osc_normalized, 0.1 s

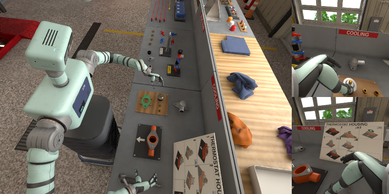R 470 -293 955, 7 70 -71, 100 -10 0, 81, tips 13 -10 103, 18 89 104, 3 90 105. L 495 285 944, 35 -68 -64, -89 -46 0, 39, tips 13 -3 105, 13 -74 105, 5 -36 62. Base. Camera 449 -365 1758, -4 55 -83, 99 12 4

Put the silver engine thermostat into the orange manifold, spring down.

[0.000, 0.000, 0.000, 0.000, 0.000, 0.000, -1.00, 0.000, 0.000, 0.000, 0.000, 0.000, 0.000, 0.000, 0.000, 0.000, 0.015, -0.006, -0.033, 0.000, 0.000, 0.000, 0.36, 0.000, 0.000, 0.000, 0.000, 0.000, 0.000, 0.000, 0.000, 0.000, 0.000, 0.000, 0.000]
